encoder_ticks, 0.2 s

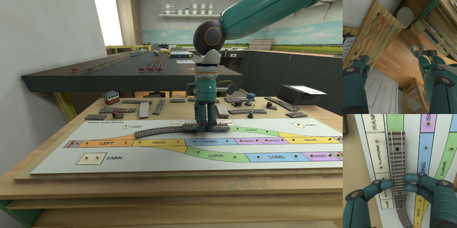R joints 67 88 -80 119 88 -64 -93, 340 -340 28, -9 7 -99, -75 66 11, 20, tips 0 -20 130, 12 17 131, -12 17 131. L joints 99 116 -60 127 123 -102 124, 273 377 342, 0 0 -100, -9 -100 0, 126, tips 0 75 145, 12 -74 147, -12 -74 147. Torso joints 472. Base. Head -43 30. Camera 174 -62 252, 64 -59 -49, -68 -73 0
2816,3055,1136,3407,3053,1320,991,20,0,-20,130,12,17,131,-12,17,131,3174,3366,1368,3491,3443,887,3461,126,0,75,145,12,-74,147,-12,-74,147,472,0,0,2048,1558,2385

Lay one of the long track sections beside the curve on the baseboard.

2809,3046,1133,3399,3046,1325,992,6,0,-10,125,12,8,127,-12,8,127,3174,3366,1367,3491,3443,887,3461,126,0,75,145,12,-74,147,-12,-74,147,472,0,0,2048,1560,2384
